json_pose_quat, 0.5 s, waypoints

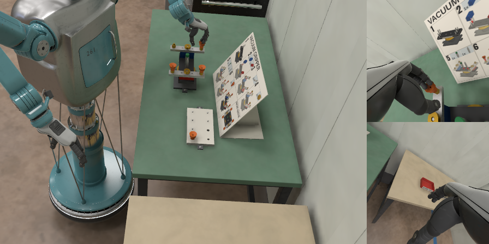R 337 -457 1152, 0 0 -100, 100 0 0, 96, tips 15 -12 123, 21 106 124, 4 106 125. L 351 452 1037, 3 2 -100, -53 -85 -3, 38, tips 15 -20 124, 21 -72 126, 4 -73 125. Base. Camera 973 -1061 2198, -27 63 -72, 88 47 8
{"right": {"position": [0.337, -0.457, 1.152], "rotation": [0.000, -0.707, -0.707, -0.002], "gripper": 0.096, "thumb": [0.015, -0.012, 0.123], "index": [0.021, 0.106, 0.124], "middle": [0.004, 0.106, 0.125]}, "left": {"position": [0.351, 0.452, 1.037], "rotation": [0.015, -0.962, 0.273, -0.009], "gripper": 0.038, "thumb": [0.015, -0.020, 0.124], "index": [0.021, -0.072, 0.126], "middle": [0.004, -0.073, 0.125]}, "base": [0.000, 0.000, 0.000]}

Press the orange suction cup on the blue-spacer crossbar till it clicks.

{"right": {"position": [0.339, -0.455, 1.153], "rotation": [0.000, -0.707, -0.707, -0.001]}, "left": {"position": [0.367, 0.416, 1.064], "rotation": [0.002, -0.962, 0.274, -0.001], "gripper": 0.051, "thumb": [0.015, -0.015, 0.124], "index": [0.021, -0.080, 0.125], "middle": [0.005, -0.080, 0.125]}, "base": [0.000, 0.001, 0.000]}
